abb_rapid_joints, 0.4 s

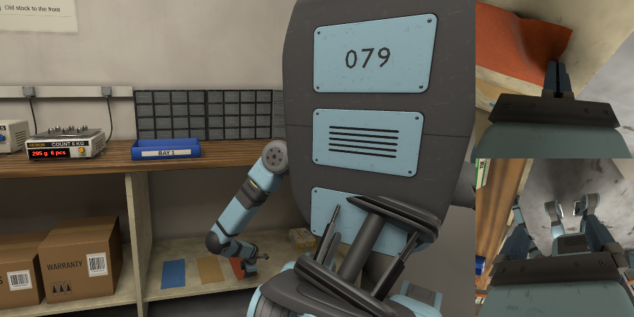R joints 131 1 -96 73 -49 97 -108, 502 97 1095, 0 0 -100, 0 -100 0, 94. L joints -17 32 -4 75 21 -48 -39, 329 589 192, 18 20 -96, -64 -72 -27, 2. Torso joints 12. Camera -863 -145 1162, 81 54 -23, 56 -83 0
T_ROB_R: MoveAbsJ [131.5,1.3,-96.4,73.1,-48.8,97.3,-107.9], vmax, fine, tool0;
T_ROB_R: g_MoveTo 94.0;
T_ROB_L: MoveAbsJ [-16.6,32.1,-3.5,74.7,21.0,-48.1,-39.5], vmax, fine, tool0;
T_ROB_L: g_MoveTo 2.2;
Set_torso [11.7];

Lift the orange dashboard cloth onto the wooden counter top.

T_ROB_R: MoveAbsJ [131.5,1.3,-96.4,73.1,-48.8,97.3,-107.8], vmax, fine, tool0;
T_ROB_L: MoveAbsJ [-25.4,24.4,1.7,80.9,-5.3,-36.8,-27.6], vmax, fine, tool0;
T_ROB_L: g_MoveTo 0.0;
